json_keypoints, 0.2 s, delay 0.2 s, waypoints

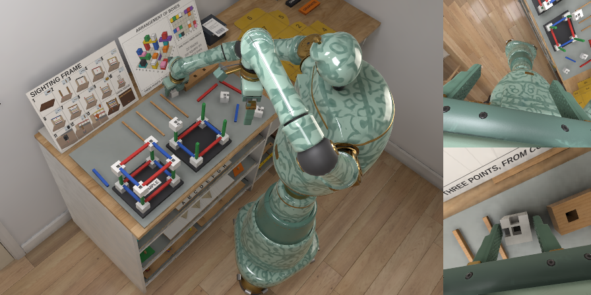R 534 -462 37, 14 -22 -97, -83 -56 0, 51. L 326 123 674, 0 0 -100, 0 -100 0, 110. Base. Camera 508 889 1612, -10 -55 -83, -100 5 9
{"right": {"points": [516.6, -436.5, 153.0, 563.1, -442.6, 37.1, 504.6, -482.0, 37.1]}, "left": {"points": [326.5, 123.1, 794.2, 326.0, 58.0, 674.3, 325.9, 188.0, 674.1]}, "base": [0.0, 0.0, 0.000]}

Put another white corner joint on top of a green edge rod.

{"right": {"points": [516.6, -436.5, 153.0, 546.3, -453.3, 37.0, 521.0, -470.5, 37.0]}, "left": {"points": [326.1, 122.9, 794.4, 326.0, 57.8, 674.5, 325.8, 187.8, 674.3]}, "base": [-0.2, -0.3, 0.000]}
